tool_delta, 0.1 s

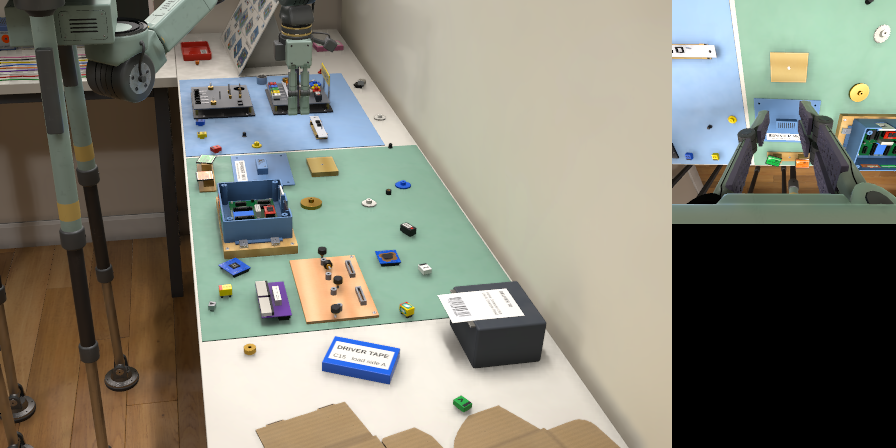R -72 638 1717, 0 100 1, 20 1 -98, 37. Base. Camera 1578, 1 48 88, 100 -2 0

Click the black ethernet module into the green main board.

R500500500500500500500 B513536500
